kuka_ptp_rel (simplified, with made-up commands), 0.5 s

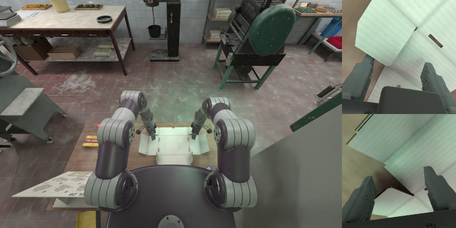R joints 0 53 47 59 -2 24 -57, 453 -189 40, -6 -1 -100, -86 52 5, 71. L joints -6 62 25 78 -1 18 -52, 447 151 40, -6 1 -100, -85 -52 5, 72. Torso joints 888. Base. Head 0 54. Camera 15 0 914, 58 0 -81, 0 -100 0

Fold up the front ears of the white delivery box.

R: PTP_REL {A1 -5.70, A2 -4.20, A3 0.40, A4 2.83, A5 -0.38, A6 0.78, A7 3.48}
R: GRIP(70.0)
L: PTP_REL {A1 -5.74, A2 -3.20, A3 -0.40, A4 1.68, A5 -0.67, A6 1.78, A7 3.95}
L: GRIP(70.0)
